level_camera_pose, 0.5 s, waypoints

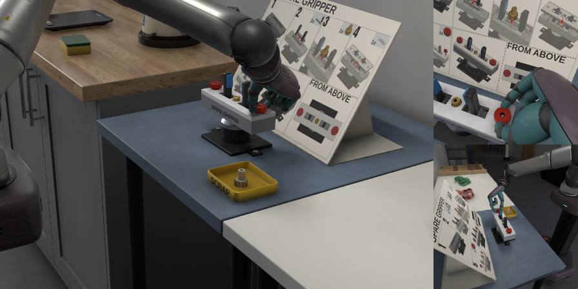R 88 468 1312, -30 84 46, 84 0 54, 10, tips 12 29 124, 15 64 125, 7 45 63, -10 42 56, -22 41 51. Base. Camera 577, 0 39 92, 100 -1 0
R522617578470584546584500554010t500500500i500500500m500500500r500500500l500500500 B500500500

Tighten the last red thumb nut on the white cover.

R522617578473584548587500549000t501502499i500498500m500500501r500501499l500501500
